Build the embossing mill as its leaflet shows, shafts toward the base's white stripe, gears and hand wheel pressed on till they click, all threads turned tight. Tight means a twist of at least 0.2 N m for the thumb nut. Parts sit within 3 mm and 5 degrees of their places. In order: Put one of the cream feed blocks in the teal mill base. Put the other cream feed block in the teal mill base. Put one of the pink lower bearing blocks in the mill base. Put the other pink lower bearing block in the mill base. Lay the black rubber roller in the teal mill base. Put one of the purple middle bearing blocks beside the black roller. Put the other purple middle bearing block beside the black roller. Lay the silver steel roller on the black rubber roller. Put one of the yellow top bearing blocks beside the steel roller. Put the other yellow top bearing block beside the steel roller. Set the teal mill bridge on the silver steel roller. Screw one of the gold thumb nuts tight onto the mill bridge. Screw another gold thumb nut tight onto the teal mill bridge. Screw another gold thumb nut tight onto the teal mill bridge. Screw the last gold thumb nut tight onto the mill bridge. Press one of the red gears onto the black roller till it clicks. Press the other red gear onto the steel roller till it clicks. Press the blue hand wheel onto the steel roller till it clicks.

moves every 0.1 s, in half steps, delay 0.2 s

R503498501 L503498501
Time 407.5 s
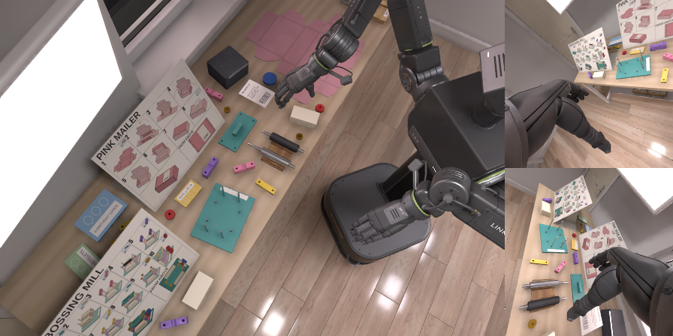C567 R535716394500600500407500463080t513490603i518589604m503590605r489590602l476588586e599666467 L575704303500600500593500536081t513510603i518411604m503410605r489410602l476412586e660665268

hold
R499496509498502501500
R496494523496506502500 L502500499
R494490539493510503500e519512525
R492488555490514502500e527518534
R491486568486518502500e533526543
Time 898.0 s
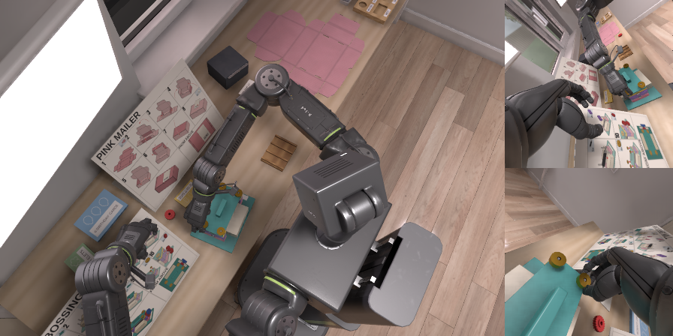C567 R468767316497600495462494408008t505528603i522552606m503546604r491536547l482535543e519704397 L444714291500600500484500401040t512487604i520434605m506434605r492466555l482467550e460688200

R507498497500520500500
hold
hold
hold
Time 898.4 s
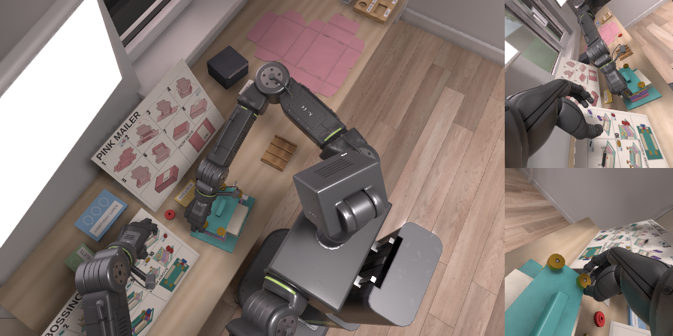C567 R468767316496600495454494411007t503529603i522552606m503546604r491536547l482535543e519701397 L444714291500600500484500401040t512487604i520434605m506434605r492466555l482467550e460688200

hold
R508498499499512498500
R508498499499522498500
R507498497500520500500
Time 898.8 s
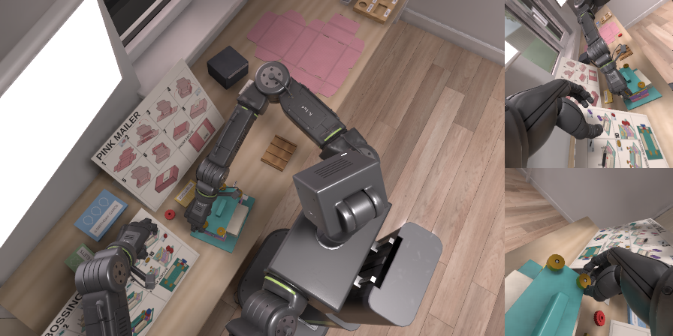C567 R468767316496600495453494412007t503529603i522551606m503546604r491536547l482535543e519700397 L444714291500600500484500401040t512487604i520434605m506434605r492466555l482467550e460688200

hold
Ri494476488
hold
hold
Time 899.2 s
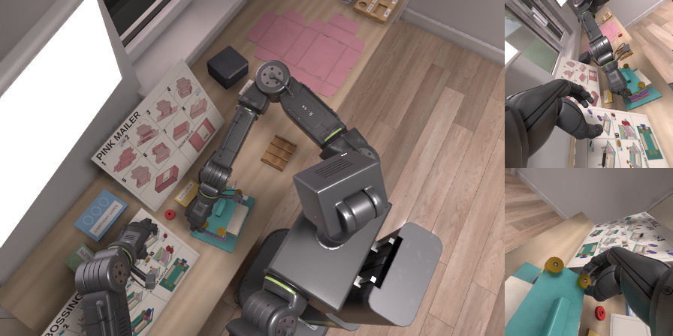C567 R469767316496600495445493416006t502530603i522551606m503547604r491536547l482535543e519699397 L444714291500600500484500401040t512487604i520434605m506434605r492466555l482467550e460688200

R510498498501512497500m501493497
R513498495499520498500m501496499
R513498495500518500500m501499500
R513498495500510500500t511530485i498480492m500493495
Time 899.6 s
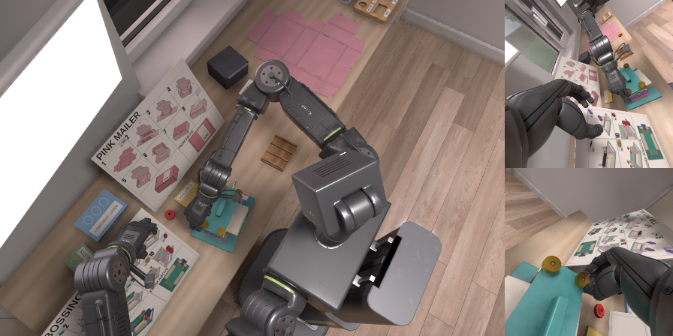C567 R468767316496600496442494419003t505531603i519552606m504542602r491536547l482535543e520699397 L443714291500600500484500401040t512487604i520434605m506434605r492466555l482467550e460688200

hold
R512498493t511530484i495479491m499490494
hold
R505498502500500500500t514526486i490483493
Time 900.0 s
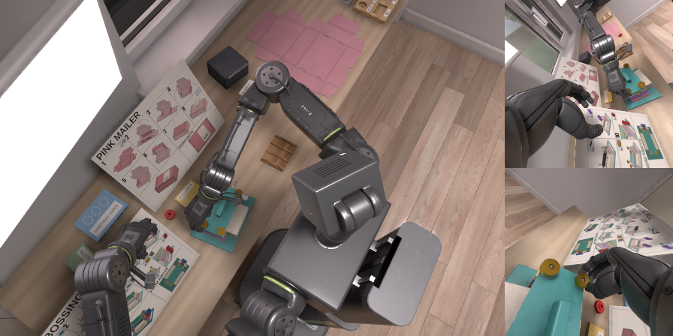C567 R468767316495600496437494423000t503536601i526549605m506544603r491536547l482535543e520701397 L443714291500600500484500401040t512487604i520434605m506434605r492466555l482467550e460688200

Rt513518491i491486494
Ri492486494m499486493
R503500507i494483492
Ri497480491
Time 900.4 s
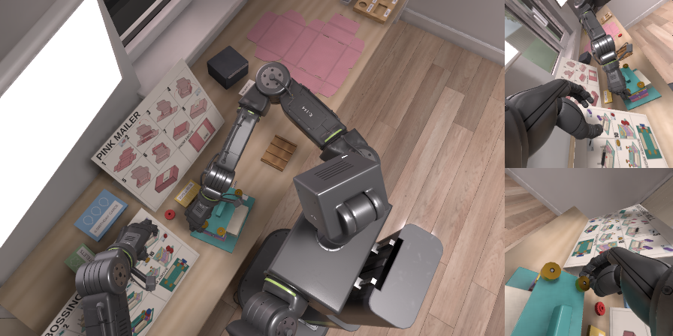C567 R468767315496600495437494423000t502545598i520548606m505546604r491536547l482535543e520701397 L444714290500600500484500401040t512487604i520434605m506434605r492466555l482467550e460688200

hold
Rt513516490m497484491
Rm497484492
Rt512514490i495483492m497485492
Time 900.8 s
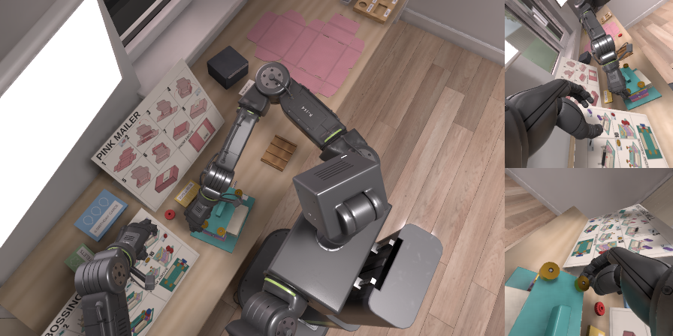C567 R468767315496600495437494423000t503546598i521547606m507546605r491536547l482535543e520701397 L443714290500600500484500401040t512487604i520434605m506434605r492466555l482467550e460688200

Rt510502497i497492496m499495497r500500501l500500501
Rt508482504i498506500m500509501r500499503l501498504
Rt506470505i499513500m500517502r500498507l501497505
Rt506467506i500514499l500499505
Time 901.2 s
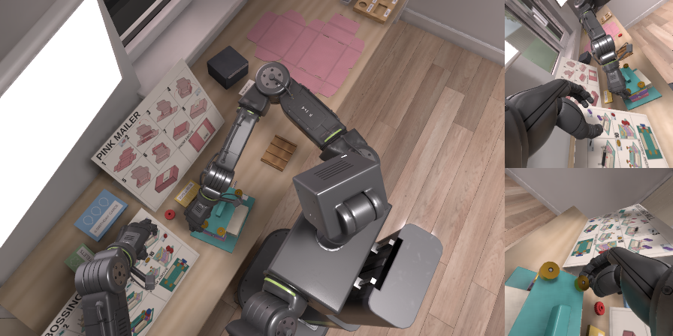C567 R468767315496600495437494423000t504544597i522548606m506548605r492536548l482535544e520701397 L444714291500600500484500401040t512487604i520434605m506434605r492466555l482467550e460688200

Rt506466506i499511499m499509500r500499504l500500503
Rt509468505i499505499
Rt512467505i499501500r500500501l500500501
Rt508490502r500500501
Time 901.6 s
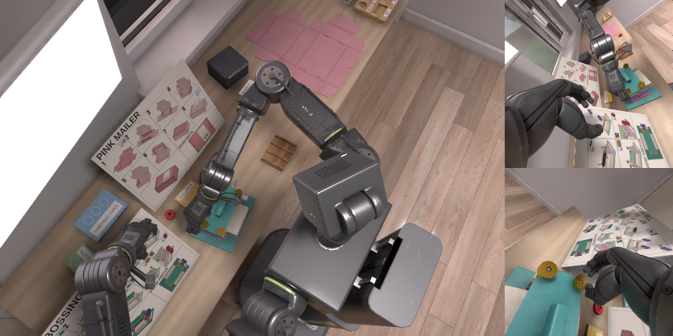C567 R467766316496600496437494423025t505525600i520563605m506563607r492534554l482533549e520700397 L443714291500600500484500401040t512487604i520434605m506434605r492466555l482467550e460688200

Rt505500502m500499500
Rt502506502m500499499
Rt501508501
Rt500510500
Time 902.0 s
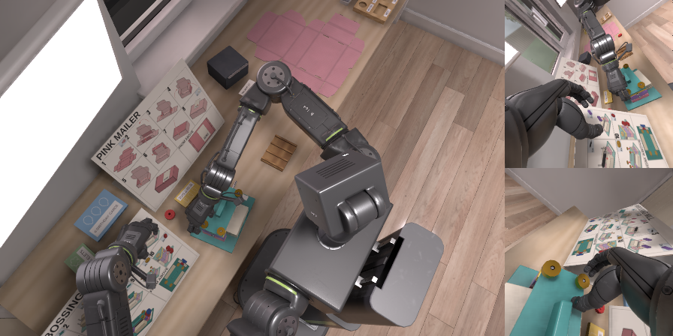C567 R468766316496600496437494423046t515504604i520563605m505563606r492534555l482533550e520700397 L444714291500600500484500401040t512487604i520434605m506434605r492466555l482467550e460688200

Rt500512500
Rt499513500
Rt499512500
R502498499499498503500t499511499
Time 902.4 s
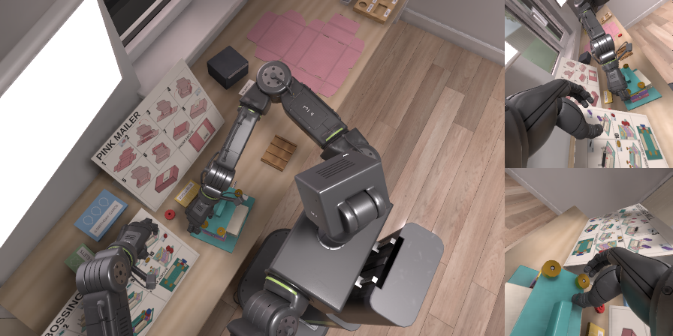C567 R468766316496600496437494423040t515510605i520563605m505563605r492534555l482533550e520700397 L444714291500600500484500401040t512487604i520434605m506434605r492466555l482467550e460688200

R506484498498490501500t499509499
R507474497500480500500t499506499
R508476499500466500500t499501500
R504488500500456500500t498500500
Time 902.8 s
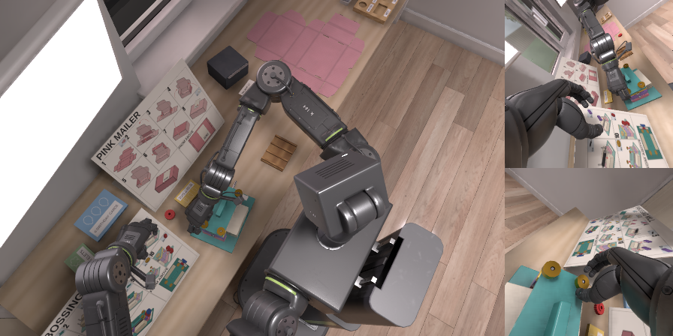C567 R469765316496600496439494421031t514519605i520563605m505563605r492534555l482533550e520699397 L444714291500600500484500401040t512487604i520434605m506434605r492466555l482467550e460688200

R503496501498450501500t499496500
R502498499498448501500t500496500
R502498499498446501500t500496500
R502498499500446500500
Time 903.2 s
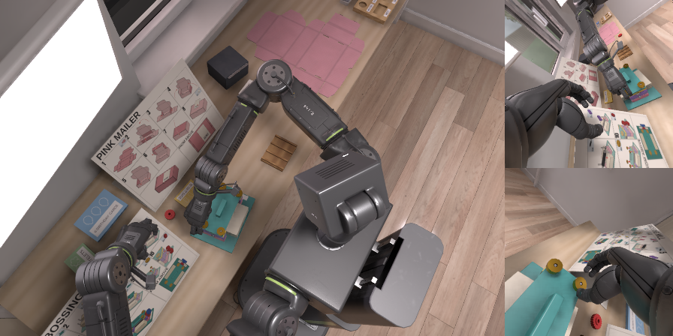C567 R469763315497600495462494408031t512519605i520563605m505563605r492534555l482533550e520698397 L444714291500600500484500401040t512487604i520434605m506434605r492466555l482467550e460688200

R503498501500446500500
R503498501500448500500
R503498501500452500500e478520477
R502498499500460500500
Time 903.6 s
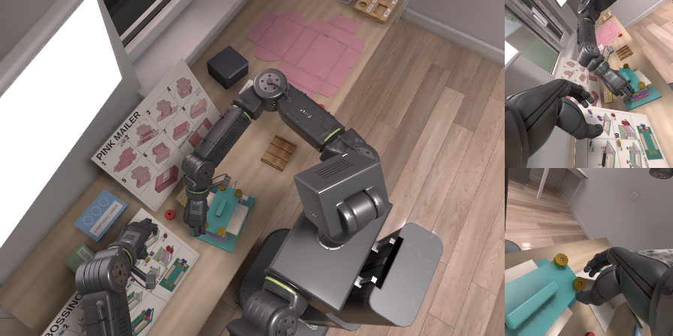C567 R469763315499600494494494400034t513516605i520563605m505563605r492534555l482533550e518707396 L444714291500600500484500401040t512487604i520434605m506434605r492466555l482467550e460688200

R503498501500476500500
hold
hold
hold
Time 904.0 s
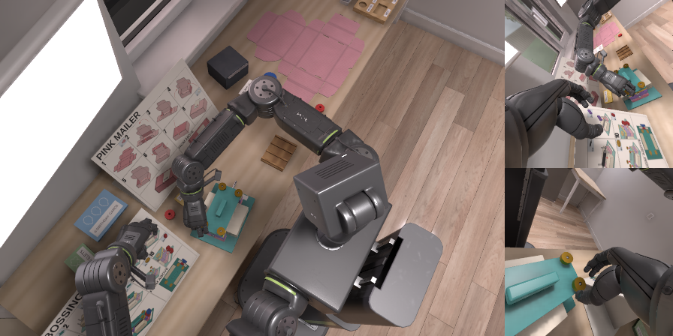C567 R469763315501600494516494401034t512516605i520563605m505563605r492534555l482533550e514710392 L444714291500600500484500401040t512487604i520434605m506434605r492466555l482467550e460689200

hold
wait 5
R503508501
R504518500
R504524500
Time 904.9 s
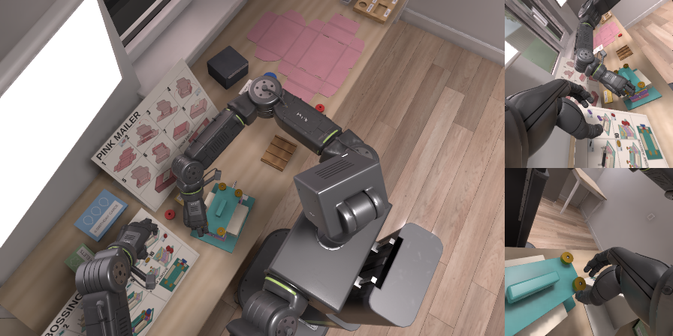C567 R469763315501600494516494401034t512516605i520563605m505563605r492534555l482533550e514710392 L444714291500600500484500401040t512487604i520434605m506434605r492466555l482467550e460689200

R504522500
R503514501
R502506499
hold
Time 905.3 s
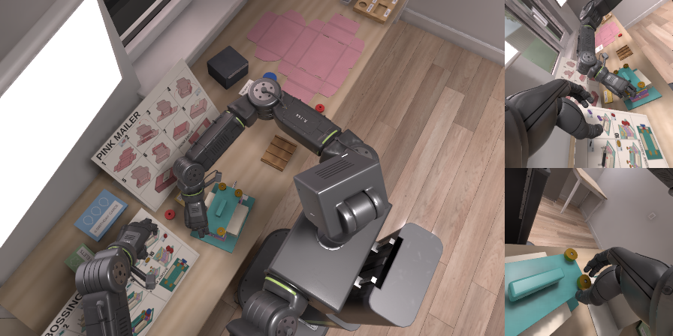C567 R469767316501600494516494401034t512516605i520563605m505563605r492534555l482533550e514712392 L444714291500600500484500401040t512487604i520434605m506434605r492466555l482467550e460689200

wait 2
Rt500506500i500496501m500495500
hold
Ri500495500m500495500
R504500500t501505500i500493500m500495500
